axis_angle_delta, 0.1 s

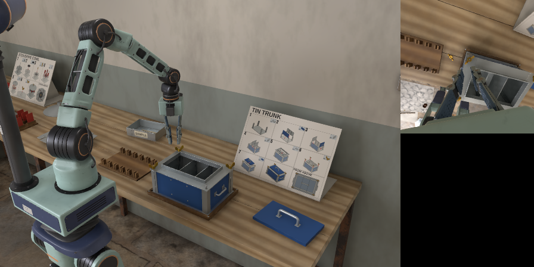R 517 -10 197, 1 -2 -100, 52 -85 2, 23. Base. Camera -610 -979 972, 72 53 -45, 58 -81 -3

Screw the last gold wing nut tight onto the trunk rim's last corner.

position: -0.5 4.9 -0.8; rotation: 0.02 0.05 1.00 13.0; gripper: 2.6
base: 0.0 0.0 0.0
